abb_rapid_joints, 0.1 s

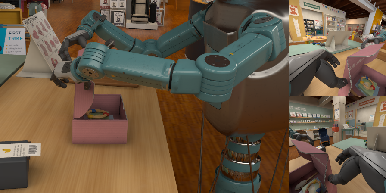R joints 57 19 -13 80 71 -79 13, 611 -112 980, -21 70 -69, 92 37 9, 49, tips 15 15 124, 21 79 126, 4 79 125. L joints 80 49 -66 74 122 -52 -1, 612 188 979, -21 -69 -69, -92 38 -9, 50, tips 15 -15 124, 21 -79 125, 4 -80 125. Torso joints 245. Base. Camera 585 1303 1310, -15 -94 -31, -99 14 6
T_ROB_R: MoveAbsJ [57.2,18.5,-13.4,79.7,71.4,-79.4,12.8], vmax, fine, tool0;
T_ROB_R: g_MoveTo 49.4;
T_ROB_R: Set_thumb [15.3,14.8,124.3];
T_ROB_R: Set_index [20.9,79.4,125.6];
T_ROB_R: Set_middle [4.0,79.0,125.5];
T_ROB_L: MoveAbsJ [80.3,48.7,-66.2,74.0,122.1,-52.5,-1.3], vmax, fine, tool0;
T_ROB_L: g_MoveTo 49.8;
T_ROB_L: Set_thumb [15.0,-14.6,124.3];
T_ROB_L: Set_index [21.4,-79.4,125.0];
T_ROB_L: Set_middle [4.1,-79.5,125.0];
Set_torso [245.1];
Set_base [0.0,0.0,0.0];

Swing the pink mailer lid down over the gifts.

T_ROB_R: MoveAbsJ [55.4,17.2,-14.6,83.5,69.6,-78.2,15.7], vmax, fine, tool0;
T_ROB_R: Set_thumb [15.6,14.7,124.3];
T_ROB_R: Set_middle [3.8,78.2,125.5];
T_ROB_L: MoveAbsJ [80.2,49.2,-67.9,78.9,120.7,-48.6,2.0], vmax, fine, tool0;
T_ROB_L: g_MoveTo 50.1;
T_ROB_L: Set_thumb [15.4,-14.4,124.2];
T_ROB_L: Set_middle [4.1,-79.2,125.3];
Set_torso [246.5];
